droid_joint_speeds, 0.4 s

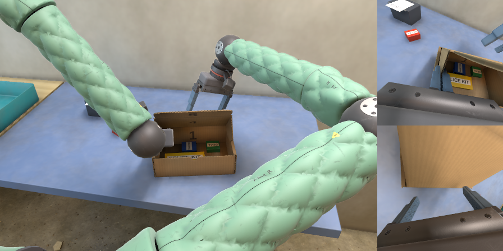R joints 115 47 -112 96 128 -82 0, 773 -233 937, -22 31 -93, -63 68 37, 108. L joints 139 -5 -123 122 80 -76 142, 611 -129 916, 75 28 -61, 35 -94 1, 2. Torso joints 465. Camera -33 -470 1466, 77 28 -57, 32 -95 -3

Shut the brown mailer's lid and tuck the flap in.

[-0.16, -0.16, 0.07, 0.02, 0.26, -0.01, -0.09, 0.02, 0.00, -0.01, 0.00, 0.00, 0.00, 0.00, 0.00, 1.00, 0.001]
